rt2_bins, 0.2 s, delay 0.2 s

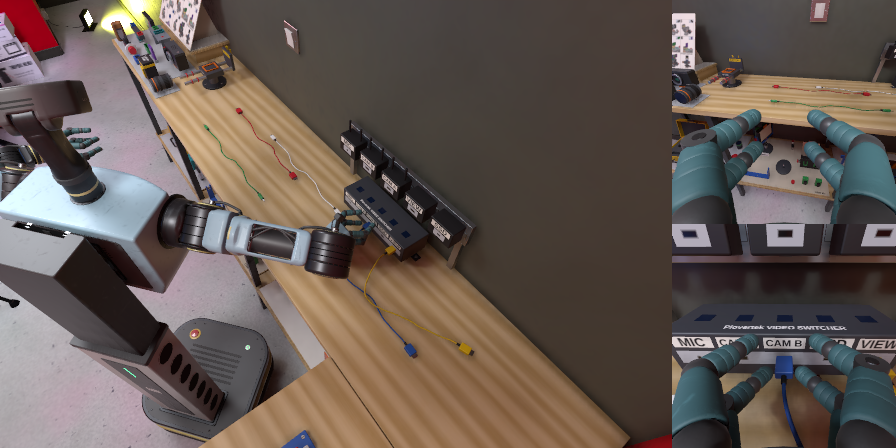R 384 -532 912, 75 -63 -20, -64 -77 1, 47, tips 19 -31 131, 19 32 131, -19 19 130, -19 -20 130. L 404 365 1044, 83 -52 -21, -53 -85 0, 43, tips 19 30 131, 19 -30 131, -19 -30 131, -19 29 131. Base. Camera -352 -633 1852, 60 15 -79, 24 -97 0

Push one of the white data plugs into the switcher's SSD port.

0 125 140 138 128 128 156 155 128 128 128 128 128 128 128 128 128 128 127 128 128 128 128 128 128 128 156 128 128 128 128 128 128 128 128 128 128 128 128 128 128 128
